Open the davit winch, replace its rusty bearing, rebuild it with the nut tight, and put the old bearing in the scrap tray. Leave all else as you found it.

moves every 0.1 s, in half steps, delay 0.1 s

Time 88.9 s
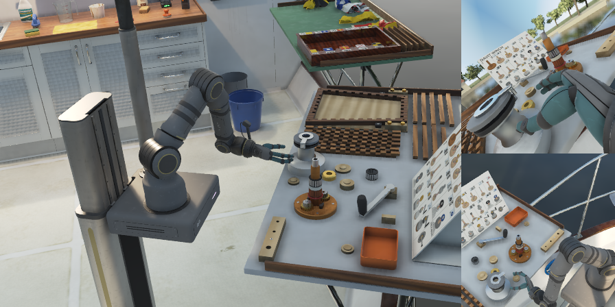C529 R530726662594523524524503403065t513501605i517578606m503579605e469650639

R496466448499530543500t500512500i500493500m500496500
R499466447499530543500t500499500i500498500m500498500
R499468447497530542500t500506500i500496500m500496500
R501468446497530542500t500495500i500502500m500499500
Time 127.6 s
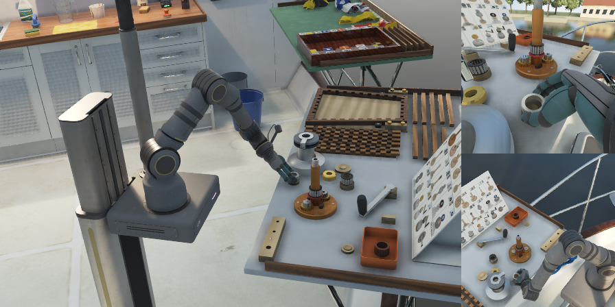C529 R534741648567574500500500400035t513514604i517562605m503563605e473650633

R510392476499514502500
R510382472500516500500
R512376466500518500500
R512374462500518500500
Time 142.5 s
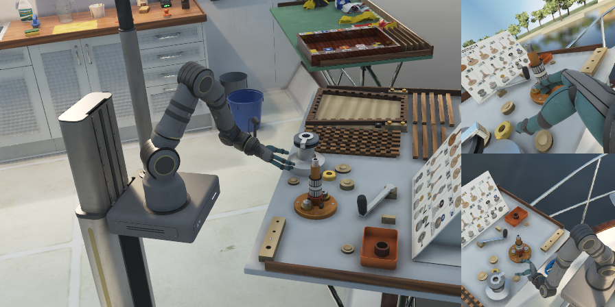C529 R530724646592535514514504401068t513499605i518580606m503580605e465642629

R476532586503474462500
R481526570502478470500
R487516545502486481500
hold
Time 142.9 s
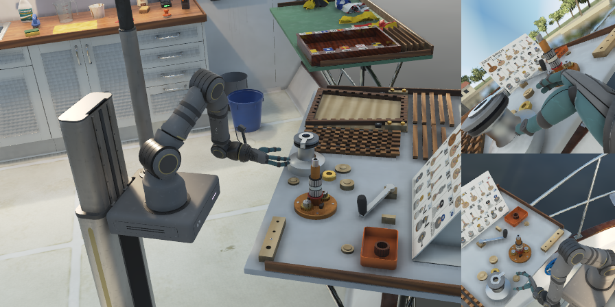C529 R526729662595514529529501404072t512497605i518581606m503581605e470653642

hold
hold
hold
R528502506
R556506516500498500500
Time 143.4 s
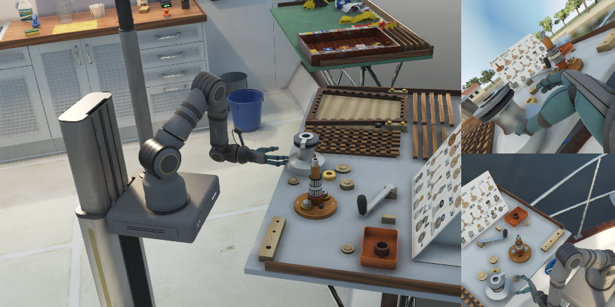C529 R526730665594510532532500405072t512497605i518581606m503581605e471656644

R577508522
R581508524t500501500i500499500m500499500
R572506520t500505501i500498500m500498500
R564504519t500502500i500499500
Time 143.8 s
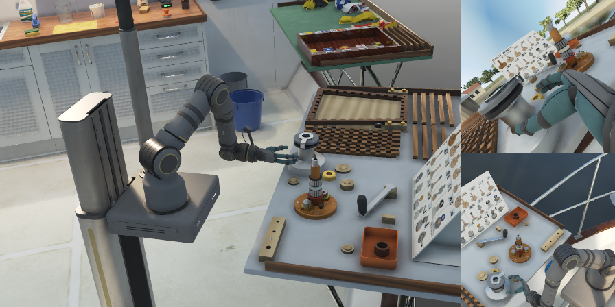C529 R536731668594510532533499405072t512497605i518581606m503581605e473659645

R556504517t500505500i500498500m500498500
R550504515t501514501i500492501m500495500
R537504509t500501500i500499500m500498500
Rt500496499i500502499m500501500
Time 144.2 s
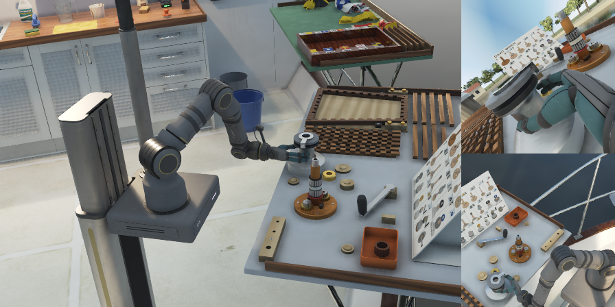C529 R545732672594510532533500405062t513503605i518577606m503578605e476663645

R507500499502500501500t500493499i500504499
Rt500498499i500500499m500497500
Rt500504500i500495500m500495500
Rm500495500
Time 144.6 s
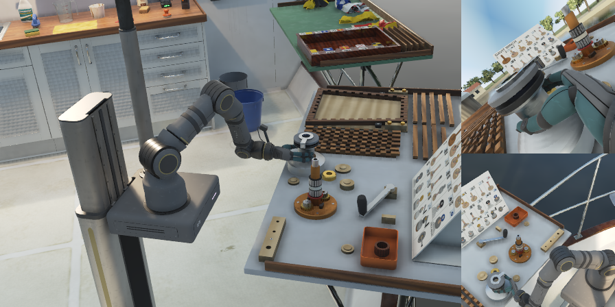C529 R548732673594510533533500405066t513500605i518578605m503578605e477664645

Rt500505500i500494500m500495500
Rt500505500i500495500m500495500
Rt500501500i500495500m500495500
Ri500499500m500500501
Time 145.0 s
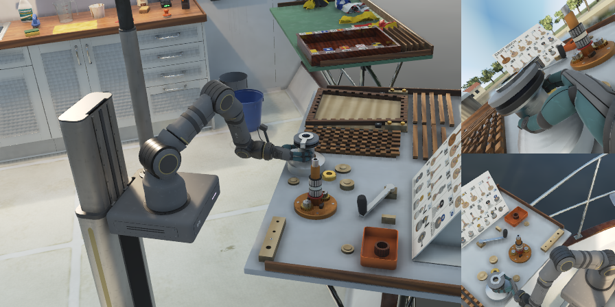C529 R548732673594510533533500405054t513505604i518572605m503572605e477664645

Rt501516499i500491499m500496499
Rt502532494i499481497m500491498
Rt503542489i499474495m500486497
hold
Rt504541487i499472493m500484496
hold
Rt504541487
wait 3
R499478497
R500456496
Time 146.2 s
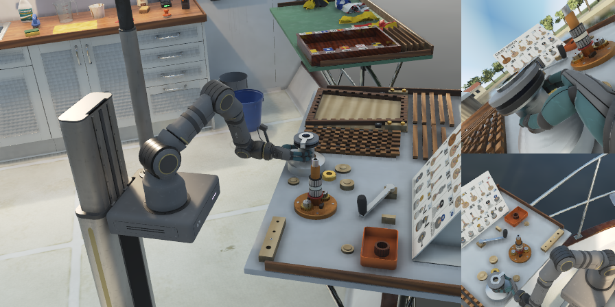C529 R548732673594510533533500406050t513508604i517570605m503570605e477664645

R501436494
R500422489
R498412480
R498404469
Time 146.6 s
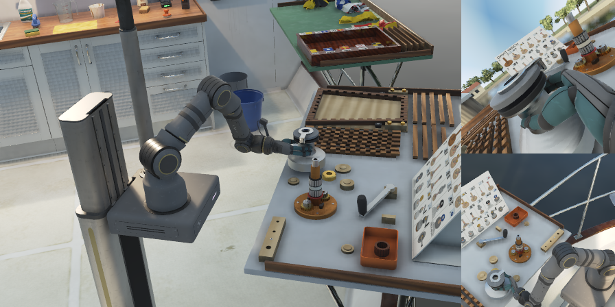C529 R548725672594511533533500406050t510508604i516569605m502570605e474658642

R499394456
R500388450
R499384445
R497384440
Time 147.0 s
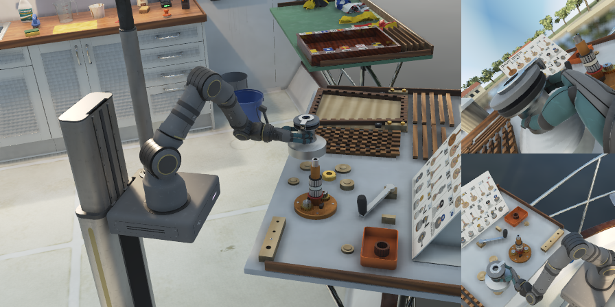C529 R548709666594511533533500406050t509508604i516569605m502570605e467647635

R498390429
R498400419500502500500
R497416410500514500500t509542488
R497434405500528500500
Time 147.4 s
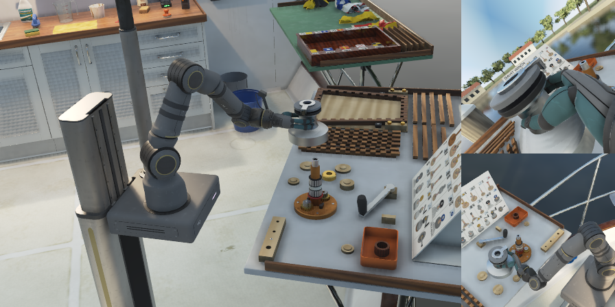C529 R548692656594511533533500406050t509508604i516569605m502570605e455636624

R498456399500540500500
R498472393500546500500
R498486384500548500500
R496492383501548498500
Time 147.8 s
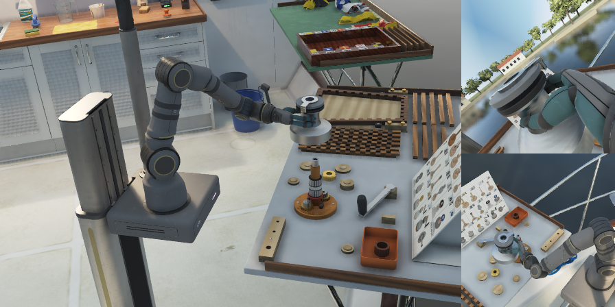C529 R548684639598511515515500401050t511507604i516569605m502570605e449633620

R497498386501546498500
R498500393500542500500
R498500408500536500500
R499498426500530500500
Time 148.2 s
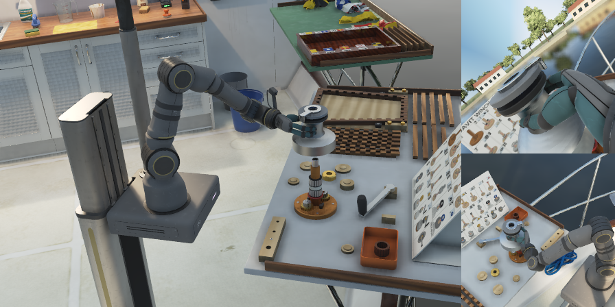C529 R548683620599511490489501401050t511507604i516569605m502570605e451634619

R498496454
R499496476
hold
hold
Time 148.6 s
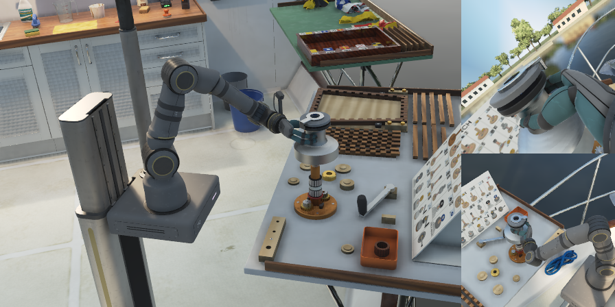C529 R548683610597511477476501403050t511507604i516569605m502570605e453634618

hold
R497516497499500502500
R497538497498500504500
R497562497
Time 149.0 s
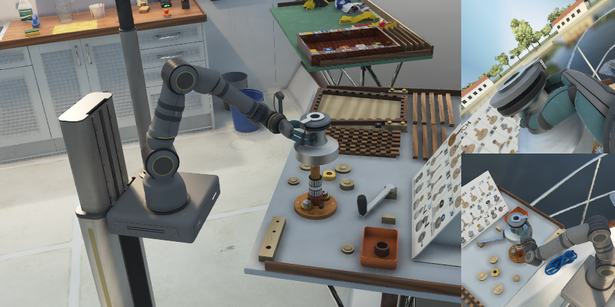C529 R548684610597511477476501403050t512507604i516569605m502570605e453634618

R499574497
R498584499
R498590499
R498584499
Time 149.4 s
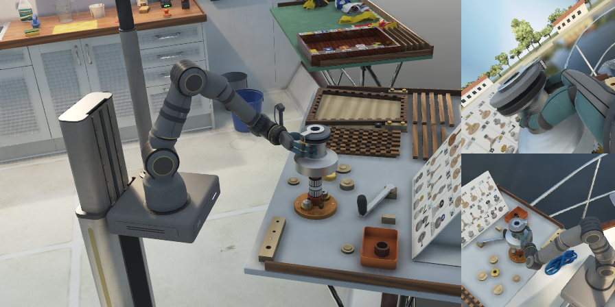C529 R548695610596512476476499403050t512507604i516569605m502570605e460638620

R499570497
R497544497
hold
hold
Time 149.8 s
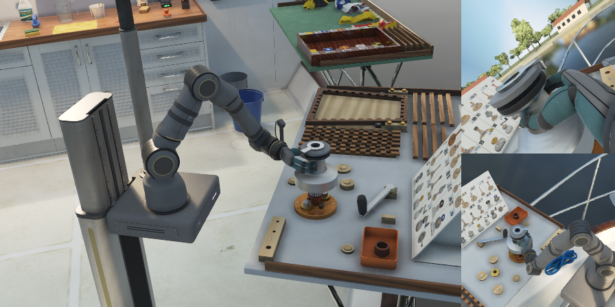C529 R548708610596512477476499403050t511507604i516569605m502570605e468643623

Rt506542487m501485497
R499496497
hold
R499498497
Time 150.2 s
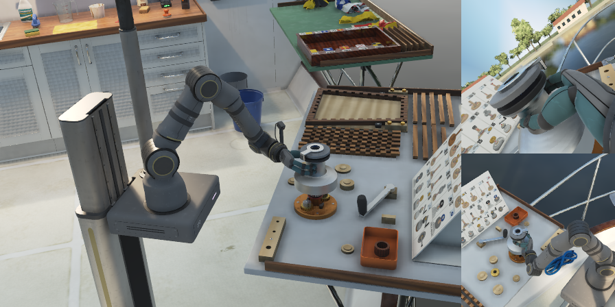C529 R547709610596512477476499403050t511507604i516569605m502570605e469643623

R497504497
R497510497
R497516497
R498514499
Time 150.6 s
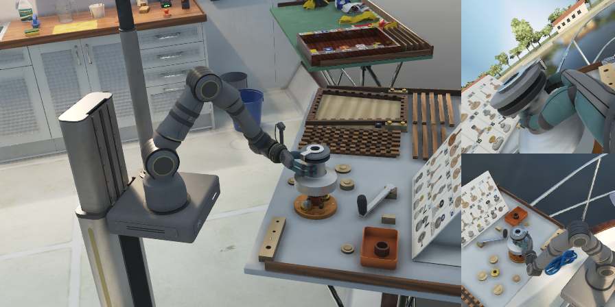C529 R547710610596512477476499403050t511507604i516569605m502570605e469644624

hold
hold
R499496497
hold
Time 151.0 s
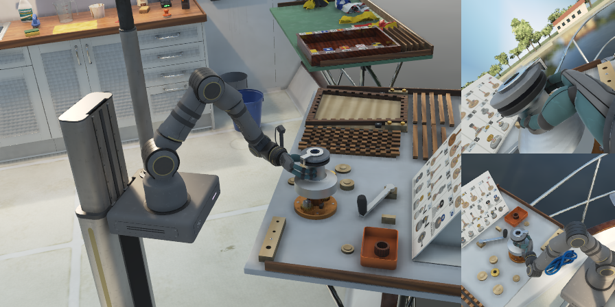C529 R547713610596512476476499403050t510507604i516569605m502570605e471645624

hold
hold
hold
R496494498
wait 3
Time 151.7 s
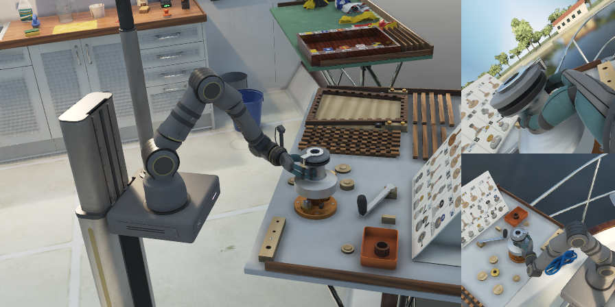C529 R547713610596512476476499403050t511507604i516569605m502570605e471645624

hold
R499514497
R499532497
R499546497
R500550500
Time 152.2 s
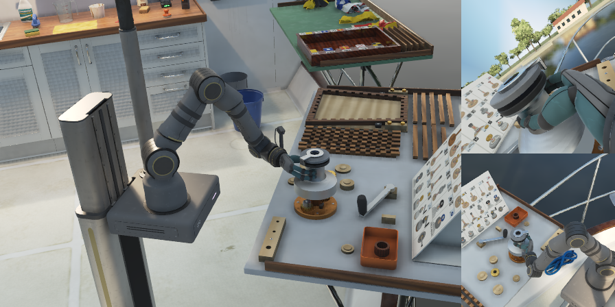C529 R547715610596512476476499403050t511507604i516569605m502570605e472646624

R500546500
R500540500
R498536499
R498530499
